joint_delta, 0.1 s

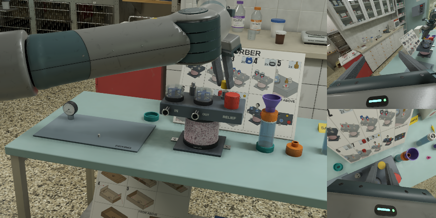R joints 103 55 -99 73 -97 78 42, 757 -537 204, 32 -14 -94, -39 -92 0, 27. L joints 57 35 -10 138 -124 89 19, 601 182 443, 83 -51 -20, -55 -82 -17, 128. Torso joints 674. Base. Camera -390 -825 575, 85 37 -37, 41 -91 3

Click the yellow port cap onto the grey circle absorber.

R495500499501498495502489 B500500500
